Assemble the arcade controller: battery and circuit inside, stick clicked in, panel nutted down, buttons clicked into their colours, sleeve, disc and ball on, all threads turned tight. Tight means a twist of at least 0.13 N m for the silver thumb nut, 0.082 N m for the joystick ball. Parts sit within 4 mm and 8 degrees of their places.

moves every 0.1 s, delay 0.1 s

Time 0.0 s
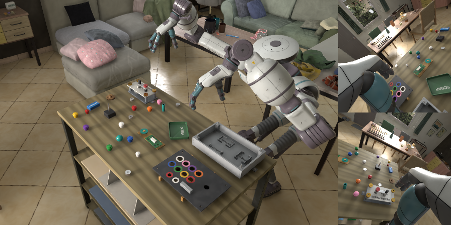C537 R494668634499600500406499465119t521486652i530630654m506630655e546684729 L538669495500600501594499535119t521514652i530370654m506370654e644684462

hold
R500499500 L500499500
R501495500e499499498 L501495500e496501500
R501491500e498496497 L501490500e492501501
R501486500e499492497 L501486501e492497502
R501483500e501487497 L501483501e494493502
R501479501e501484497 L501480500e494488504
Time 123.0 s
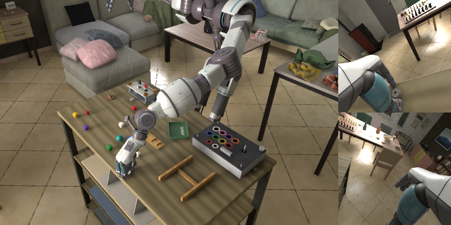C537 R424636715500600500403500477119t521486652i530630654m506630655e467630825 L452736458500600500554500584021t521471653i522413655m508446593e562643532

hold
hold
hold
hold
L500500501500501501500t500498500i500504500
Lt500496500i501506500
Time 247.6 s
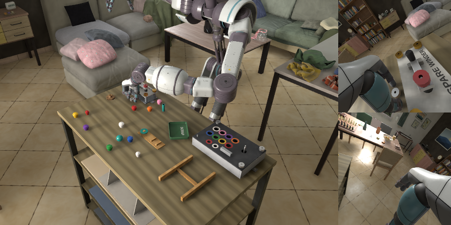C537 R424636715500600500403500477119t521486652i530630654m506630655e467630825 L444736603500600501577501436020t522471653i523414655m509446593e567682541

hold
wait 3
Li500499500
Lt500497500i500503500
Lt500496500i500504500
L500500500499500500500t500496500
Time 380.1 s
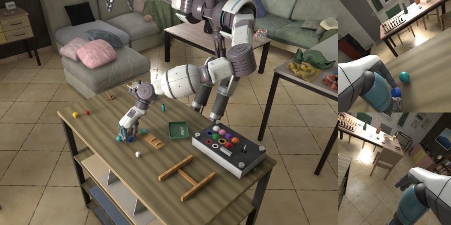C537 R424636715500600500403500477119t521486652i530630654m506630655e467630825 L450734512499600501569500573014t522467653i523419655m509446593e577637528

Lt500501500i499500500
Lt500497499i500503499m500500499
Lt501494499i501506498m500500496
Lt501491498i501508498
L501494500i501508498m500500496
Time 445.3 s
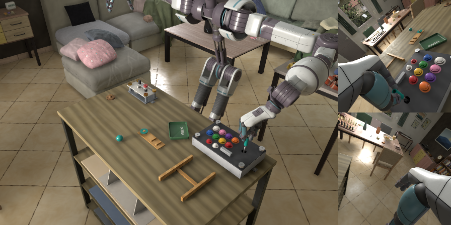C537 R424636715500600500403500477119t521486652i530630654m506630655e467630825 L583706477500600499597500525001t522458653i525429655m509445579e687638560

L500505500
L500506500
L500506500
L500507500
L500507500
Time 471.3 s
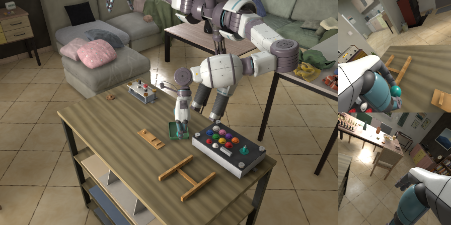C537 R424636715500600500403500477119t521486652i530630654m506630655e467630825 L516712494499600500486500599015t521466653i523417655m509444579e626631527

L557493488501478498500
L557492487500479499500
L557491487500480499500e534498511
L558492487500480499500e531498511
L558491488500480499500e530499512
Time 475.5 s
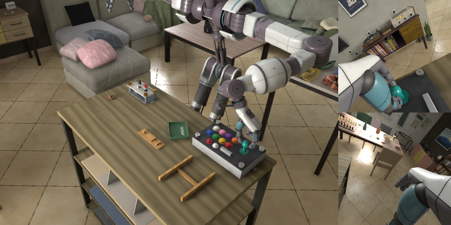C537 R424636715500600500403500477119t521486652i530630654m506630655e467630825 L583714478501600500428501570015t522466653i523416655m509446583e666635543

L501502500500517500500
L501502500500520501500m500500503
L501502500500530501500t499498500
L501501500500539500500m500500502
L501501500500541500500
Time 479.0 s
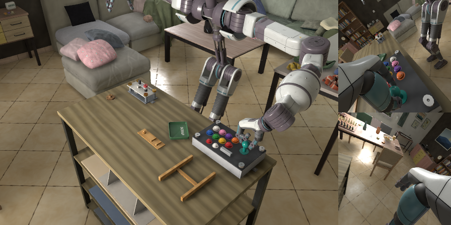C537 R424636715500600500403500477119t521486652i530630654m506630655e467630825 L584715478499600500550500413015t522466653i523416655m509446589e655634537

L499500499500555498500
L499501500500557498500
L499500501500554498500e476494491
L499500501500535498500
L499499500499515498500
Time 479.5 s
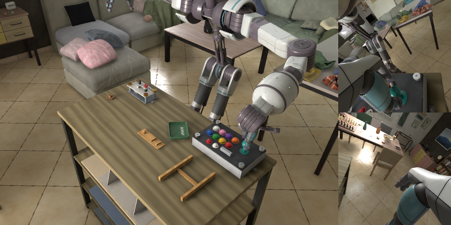C537 R424636715500600500403500477119t521486652i530630654m506630655e467630825 L583714478499600501461501408015t523467653i523417654m509446589e641632531

L501501500t498497500i500501500
hold
hold
hold
L500500500t500498499
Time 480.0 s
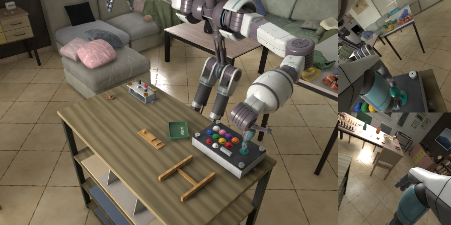C537 R424636715500600500403500477119t521486652i530630654m506630655e467630825 L583714478501600500456500410015t521467654i523417655m509446589e641632531

L500500500500499500500t500499500i500501500
L500500500500494500500t500501500i500499500
L500500500500486500500
L501501500500470500500t500501500i500499500
L501501500500455500500t500501500i499498500
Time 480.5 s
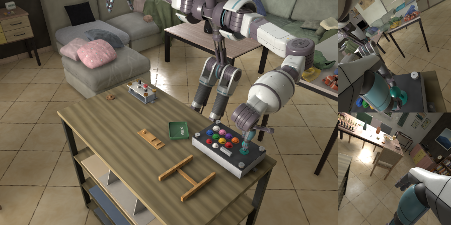C537 R424636715500600500403500477119t521486652i530630654m506630655e467630825 L583714478501600500474500403017t521468654i523416655m509446589e642633532

L501500499500446500500t500503500i499497500
L502500499500444501500t500504500i499497500
L502500500499443501500i500498500m500500502
L501499501499443501500m500500503
L500499501499444502500
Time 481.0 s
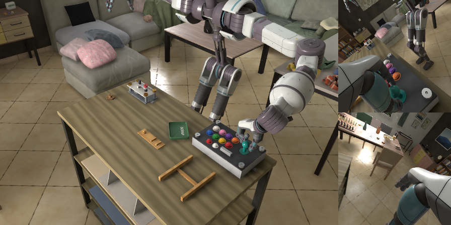C537 R424636715500600500403500477119t521486652i530630654m506630655e467630825 L584715477503600500556498417023t521472654i522412655m509446590e655635537

L501499501499446502500m500500502
L501499501499450502500
Re499500500 L500499501499454502500t500500499e541503532
L500499501499458502500
L499499501499462502500
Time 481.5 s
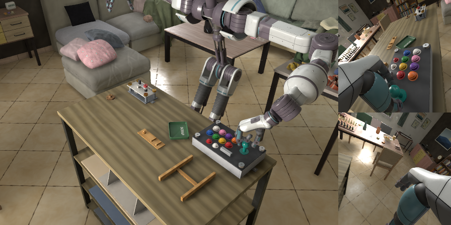C537 R424636715500600500403500477119t521486652i530630654m506630655e467630825 L584715478502600501600498496023t521472653i522412655m509446592e681636554

L500499501498464501500
L499499500498466501500e519499519
L499499501499467501500
L499499500499467501500
L500500500499468500500e509499509
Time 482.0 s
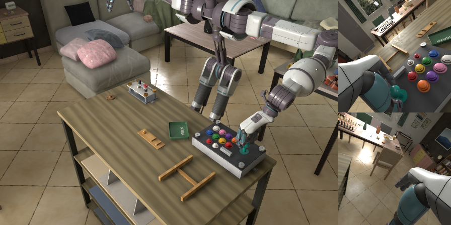C537 R424636715500600500403500477119t521486652i530630654m506630655e467630825 L584714478501600501585498553023t521472653i522412655m509446592e689634562

Re500501501 L499500500498468500500
L498498500498469500500
L500503502499469499500
L499498500499468500500
L499500500499467499500
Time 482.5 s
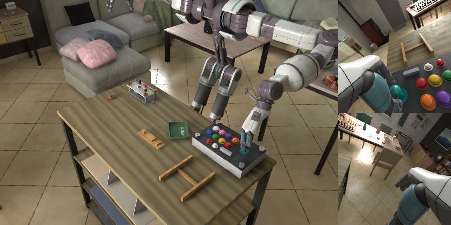C537 R424636715500600500403500477119t521486652i530630654m506630655e467630825 L583714478501600501550499586023t521472653i522412655m509446592e691635564

L499501500499466499500
L499500500499463499500
L499500500500458499500
L499499499500452499500
L499500499499448498500
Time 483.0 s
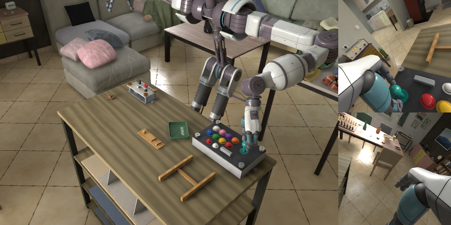C537 R424636715500600500403500477119t521486652i530630654m506630655e467630825 L583714478499600501479499598023t521472653i522412655m509446592e681635554

L499500500499445498500
L498500500500444498500
L498499500501447498500e452498468
L499500500501465497500
hold
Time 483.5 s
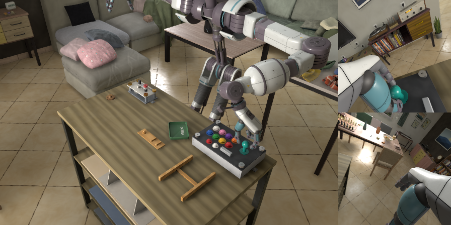C537 R423636715500600500403500477119t521486652i530630654m506630655e467630825 L583714478500600499412500548023t521472653i522412655m509446592e660635540

hold
hold
hold
L499500500500500500500t500497500i500504500
Lt500496500i500505500
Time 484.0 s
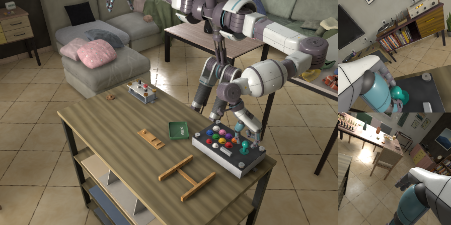C537 R424636715500600500403500477119t521486652i530630654m506630655e467630825 L583714478501600500411501546022t521472653i522413655m509446592e659635539

L500500500500501501500i500505500
L501500500500502501500t500497500i501505500
L501500500500507500500t500497501i500501500
L500500500500513500500
L500500500500526500500t500501500i500503499
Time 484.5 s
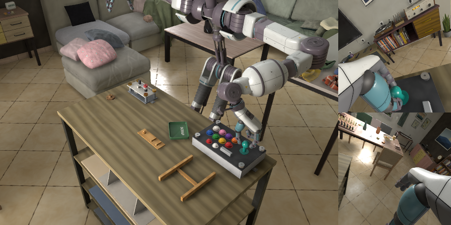C537 R424636715500600500403500477119t521486652i530630654m506630655e467630825 L583714478501600500416501554016t521468654i523416655m509446593e661635540

L500500500500537500500t500501499m500500499
L501500501500544500500t500499499i501505499m500500498
L501500501500546501500
L501500502500545501500m500500498
L500500501499542501500i500504500
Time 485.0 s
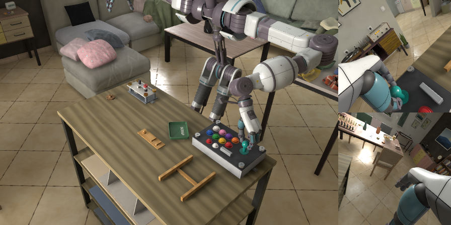C537 R424636715500600500403500477119t521486652i530630654m506630655e467630825 L583714478502600500471500596016t522468653i523417655m509446591e678635551

L500500501499537501500
L500501501500533502500e522501521
L500501501501529502500
L501501501501527501500
L501501501500525501500
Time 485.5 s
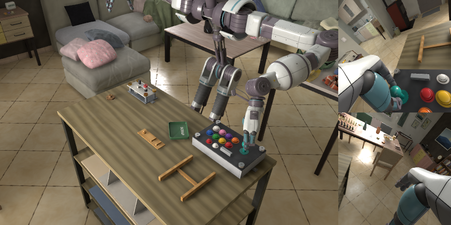C537 R424636715500600500403500477119t521486652i530630654m506630655e467630825 L583714478502600500527500596016t521467653i523417656m509446590e688635561

L501501501500524501500
L500501501501523501500
L501501501501523501500e504503505
L501501501501523501500
L501501500500523500500
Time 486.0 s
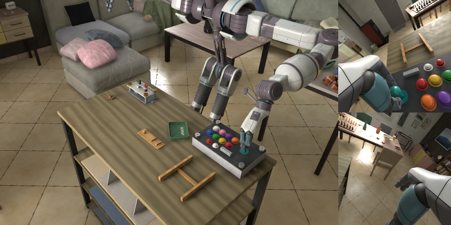C537 R424637715500600500403500477119t521486652i530630654m506630655e467631825 L583714478501600499563500578015t521467653i523417656m509446590e691635564

L501500500501523500500
L501500501501523500500
L501500501501523501500
L501501501501523500500
L502501500501524500500
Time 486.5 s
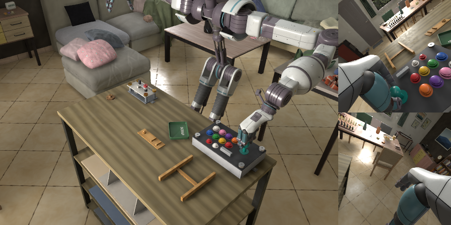C537 R424636715500600500403500477119t521486652i530630654m506630655e467631825 L583714478501600499588500548015t521467653i523417656m509446590e689634562

L501501500501524500500
L501501500501525500500
L501501500501525500500
L501501500501526500500
L501501500501527500500
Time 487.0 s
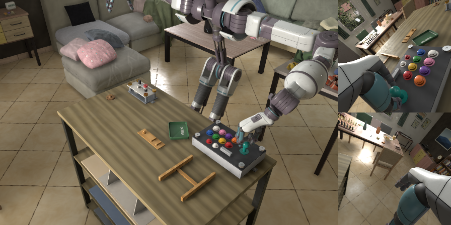C537 R424636715500600500403500477119t521486652i530630654m506630655e467631825 L583714478500600499600500507015t521467653i523417656m509446590e684635557

L501501500501529499500
L501501499501531499500
L500501499501533499500
L501501499501536499500
L501501499500539499500e464497473
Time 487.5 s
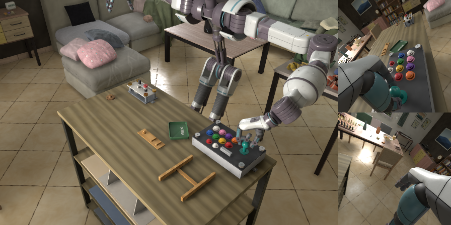C537 R424636715500600500403500477119t521486652i530630654m506630655e466631825 L584714478500600499588500453015t521467653i523417656m509446590e672635547

L500501499500543499500
L500500499500547498500
L500502500500551498500
L500500499500554498500e455497477
L500500499500557498500
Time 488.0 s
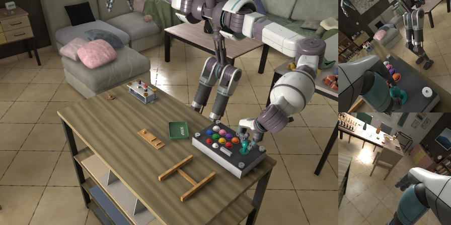C537 R424636715500600500403500477119t521486652i530630654m506630655e467630825 L584715478499600499535500406015t521468653i523418655m509446590e656635537

L499500499500558497500
L499500500500555497500e474496490
L499500500500536498500
L500499500499515498500
L500500499
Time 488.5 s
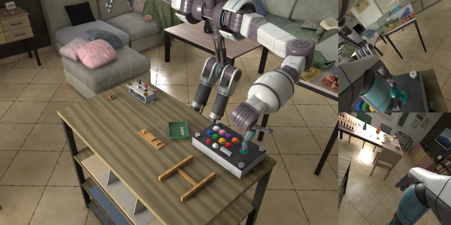C537 R424636715500600500403500477119t521486652i530630654m506630655e467630825 L584714478500600500456500410016t522468653i523418655m509446590e641633531

hold
hold
Lt500499500i500502500
L500500499501499500500t501500500i500501500
L500500499501494500500t500501500i500499500
L500501500500486500500
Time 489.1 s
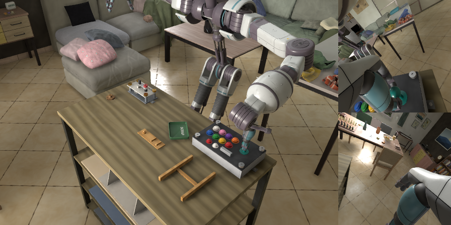C537 R424636715500600500403500477119t521486652i530630654m506630655e467630825 L583714478501600500457501410016t522468653i523417656m509446590e641633531

L500501500499470500500t500502500i500499500
L501500500499455500500t500502500i500499500
L502500500500446500500t500505500i499495499e527501511
L502500500500444501500t500504500i499494499m500500502
L501500500500443501500t500502500
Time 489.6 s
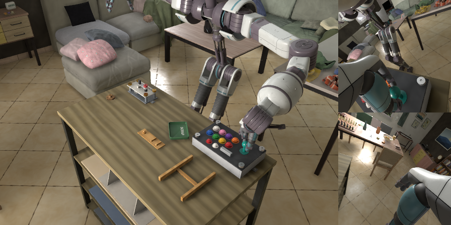C537 R424636715500600500403500477119t521486652i530630654m506630655e467630825 L584715478503600500520499402022t521472653i522414655m509446590e651634535

L501501501500443501500t500499500i500499500m500500502
L501499501499444502500i500501500
L501499501499446502500m500500501
L501499501499450502500i500501500
L500499501499454502500e540502532
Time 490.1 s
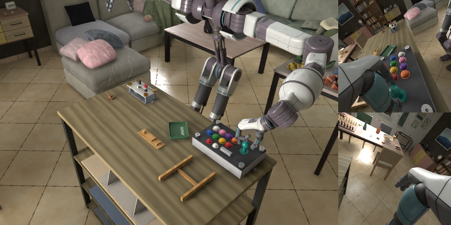C537 R424636715500600500403500477119t521486652i530630654m506630655e467630825 L584715478503600501591498460023t521472653i522411655m509446592e674635548

L500499501498458502500
Re498502499 L500500501498461501500e530504527
L500498501499464501500
L499499501499466501500
L500501501499467501500
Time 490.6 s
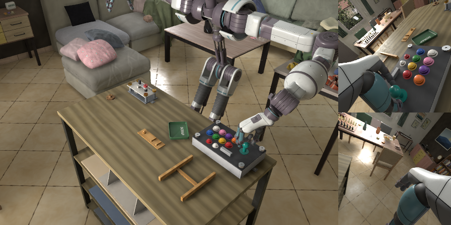C537 R424636715500600500403500477119t521486652i530630654m506630655e466631825 L584714478502600501598498521023t521472653i522411655m509446592e685636558

L499500501498468501500
L500499501498468500500
L499500501499468500500e506500506
L499500500499468500500
L499500499499469500500
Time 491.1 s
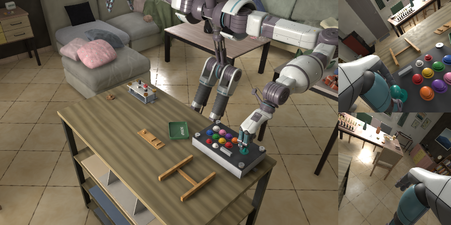C537 R424636715500600500403500477119t521486652i530630654m506630655e467630825 L584714478501600501567499574023t521472653i522412655m509446592e691634563

L500502501499469499500
L499500500499468499500
L499499500499466499500
L499500500499463499500e484503483
L499500501499458499500
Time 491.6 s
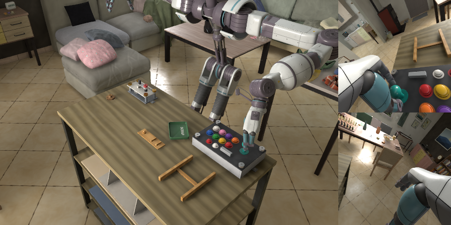C537 R424636715500600500403500477119t521486652i530630654m506630655e467630825 L583714478501600501518499598023t521472653i522412655m509446592e686634559

L499500500499452499500
L499498499499448499500
L499500500500445498500
L499501500501444498500
L498500500501447498500
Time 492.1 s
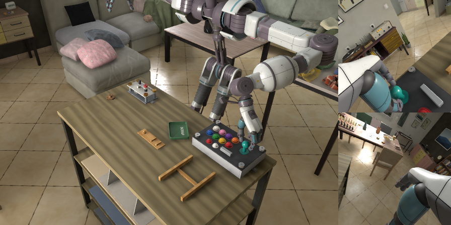C537 R424636715500600500403500477119t521486652i530630654m506630655e466631825 L583714478499600500437500578023t521472653i522412655m509446592e668635544

L499500500501465498500e466499479
hold
hold
L501500502500500498500
L500500501500500499500
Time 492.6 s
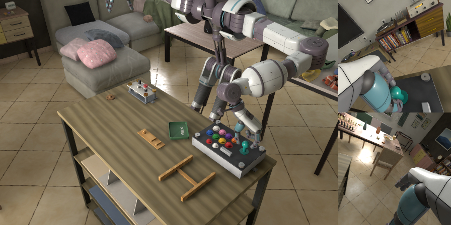C537 R424636715500600500403500477119t521486652i530630654m506630655e466630825 L583714478501600500411500546023t521472653i522412655m509446592e659635539

hold
hold
hold
L500500500
hold
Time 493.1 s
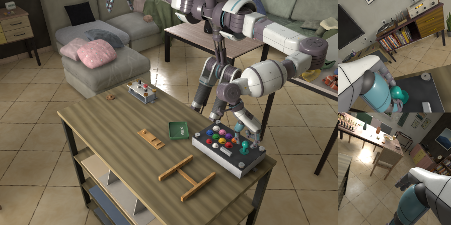C537 R424636715500600500403500477119t521486652i530630654m506630655e466630825 L583714478501600500411501546023t521472653i522412655m509446592e659635539

hold
hold
Lt500499500i500502500
L500501499t500496500i501506500
L500501500500501501500
L500500500500502501500t500496500i501506500
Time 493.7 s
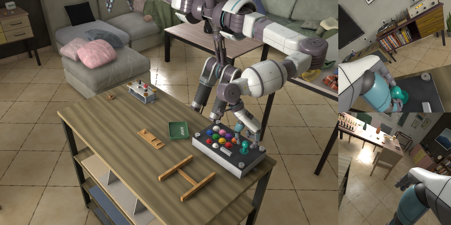C537 R424636715500600500403500477119t521486652i530630654m506630655e467630825 L583715478501600500412501547018t522469653i523416655m509446592e659635539

L500499500500507500500t500496500i500501500
L500500500500513500500t500501500i500502500
L500500501500525500500t499500500i500503499m500500499
L501500501500537500500t500501500m500500498
L501500501500544500500
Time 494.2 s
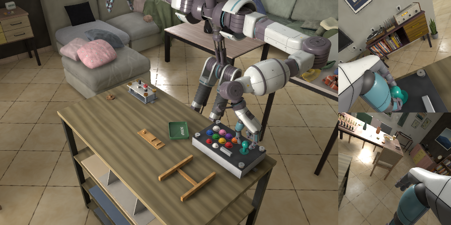C537 R424636715500600500403500477119t521486652i530630654m506630655e466630825 L583715478501600501431501572017t521468653i523416655m509446592e667635543

L501500501499546501500
L500500501499545501500m500500499
L500500501500542501500e534500528
Re501499501 L499499501500537501500
L500500500500533502500
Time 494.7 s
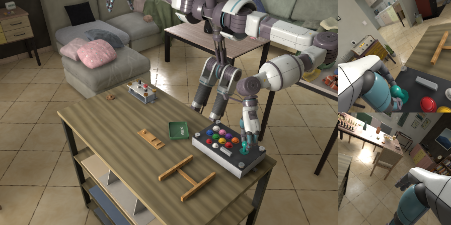C537 R424636715500600500403500477119t521486652i530630654m506630655e467631825 L583715478502600500497500600017t522469653i523416655m509446590e683635556

L500499501500525502500
L501501501500513501500
hold
hold
L499500500500500500500
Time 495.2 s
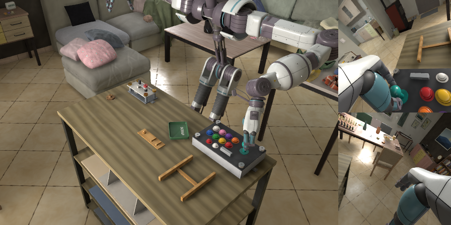C537 R424636715500600500403500477119t521486652i530630654m506630655e467630825 L583715478501600499520500598017t522469653i523416655m509446590e687634560

hold
hold
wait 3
L501499500
L501498500501500501500
L500498500501501501500
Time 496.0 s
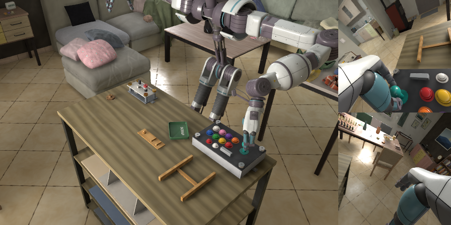C537 R424636715500600500403500477119t521486652i530630654m506630655e467630825 L583715478501600499520500598017t522469653i523416655m509446590e687634560

L500499501500502501500
L500499501500506501500
L501499501500512500500
L501499500500517500500
L500500501500521500500
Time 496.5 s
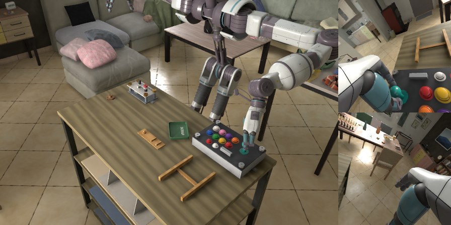C537 R424636715500600500403500477119t521486652i530630654m506630655e467630825 L583714478501600500531500595017t522469653i523416655m509446590e689633562

L500500501500523500500
L500499500500522501500
L501499500500514501500
hold
L500500501500501500500
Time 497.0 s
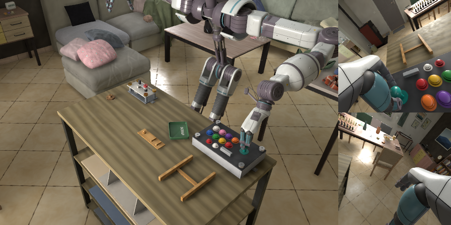C537 R424636715500600500403500477119t521486652i530630654m506630655e467630825 L583714478500600500559500581017t522469653i523417655m509446590e691632563

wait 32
L500500500
hold
L500500500500501500500
L500500500500502500500
L500499500500507500500
L500499501500512500500
